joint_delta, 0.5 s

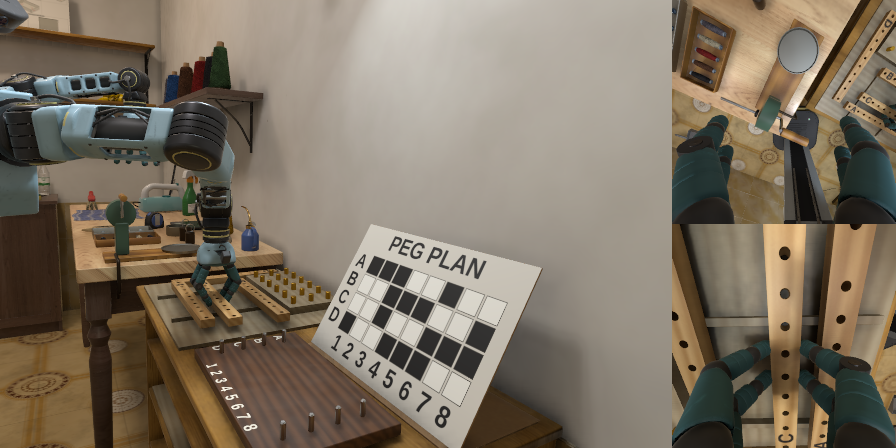R joints 99 68 -126 114 -99 64 74, 400 -305 39, 0 0 -100, -89 45 0, 23, tips 19 -18 130, 19 21 131, -19 21 131, -19 -19 130. L joints 117 30 -97 88 -67 98 -32, 480 111 339, 0 0 -100, 0 -100 0, 112, tips 19 66 131, 19 -66 131, -19 -66 131, -19 66 131. Torso joints 659. Base. Camera -326 -1101 383, 83 54 -15, 55 -84 4

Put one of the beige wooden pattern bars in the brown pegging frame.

R566641526568512600421485t500520491i500467483m500466482r500531483 L500500500501500500501500 B500500500
